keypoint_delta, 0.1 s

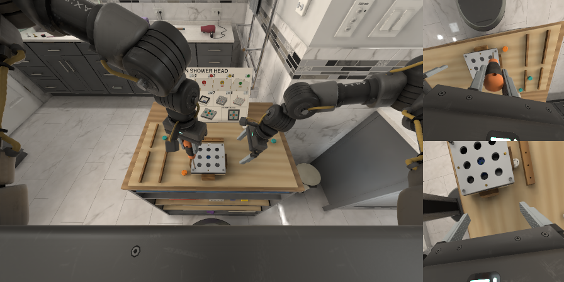R 130 517 326, -42 91 1, 1 0 100, 110. L -71 392 254, 0 100 0, -92 0 40, 33. Base. Head 0 54. Camera 647, 0 81 58, 100 0 0

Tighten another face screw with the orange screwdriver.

R500500500 L492502500529500485471500516 B500500500
